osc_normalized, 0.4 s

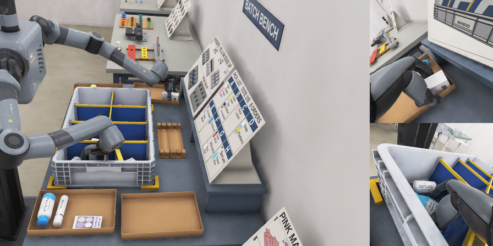R 337 -219 29, -15 -10 -98, -51 86 -1, 52, tips 17 11 124, 26 79 124, 6 79 124, -15 77 121. L 707 392 50, 18 -5 -98, -26 -97 0, 51, tips 17 -13 124, 27 -80 125, 6 -80 124, -16 -81 121. Base. Camera 513 -1372 972, 14 84 -52, 99 -10 9

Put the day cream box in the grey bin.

[0.001, 0.002, 0.030, 0.000, 0.000, 0.000, -0.13, -0.006, -0.088, 0.006, 0.000, 0.050, 0.005, 0.000, 0.031, 0.005, 0.000, 0.020, 0.001, 0.000, 0.000, 0.000, 0.000, 0.000, 0.000, 0.54, 0.000, -0.096, 0.000, -0.011, 0.100, 0.001, 0.000, 0.094, 0.000, 0.011, 0.105, -0.006, 0.000, 0.000, 0.000]
